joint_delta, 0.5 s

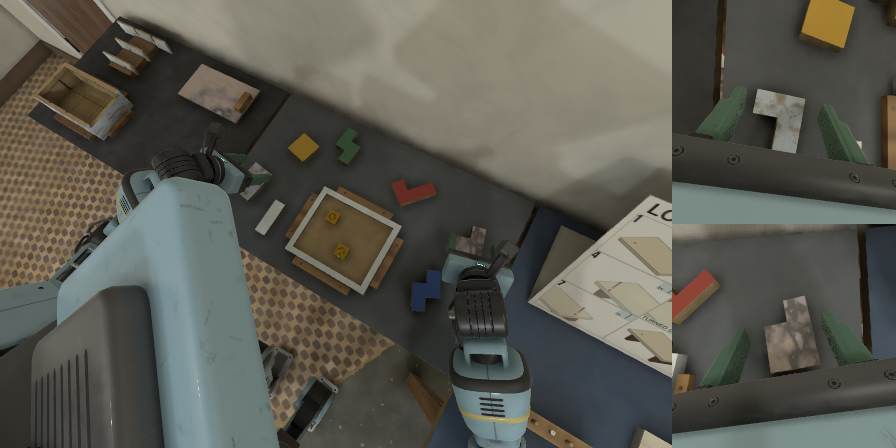R joints 64 40 -29 111 -146 72 25, 622 -255 56, 71 17 -69, 24 -97 0, 75. L joints 56 37 -19 123 -146 93 27, 545 267 51, 57 -10 -82, -16 -99 1, 75. Torso joints 326. Base. Camera 370 -159 746, 21 24 -95, 52 -85 -10

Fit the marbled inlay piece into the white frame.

L495500499493499493497500 B500500500
